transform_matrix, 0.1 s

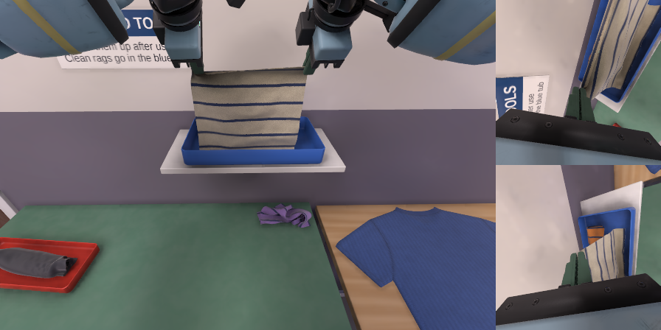R 580 -123 538, 69 1 -73, -73 -4 -69, 2. L 582 100 539, 69 2 -73, -72 -5 -69, 1. Base. Head 0 36. Camera 106 0 634, 81 0 -58, 0 -100 0
right matrix: 0.039 -0.725 0.687 0.580 -0.999 -0.042 0.012 -0.123 0.020 -0.687 -0.726 0.538; gripper: 0.002
left matrix: 0.049 -0.725 0.687 0.582 -0.999 -0.050 0.018 0.100 0.021 -0.687 -0.726 0.539; gripper: 0.001
base: 0.000 0.000 0.000
head: 0.000 0.621

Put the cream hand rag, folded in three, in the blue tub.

right matrix: 0.039 -0.731 0.681 0.591 -0.999 -0.048 0.005 -0.123 0.029 -0.681 -0.732 0.529; gripper: 0.000
left matrix: 0.049 -0.731 0.681 0.592 -0.999 -0.046 0.022 0.101 0.016 -0.681 -0.732 0.529; gripper: 0.000
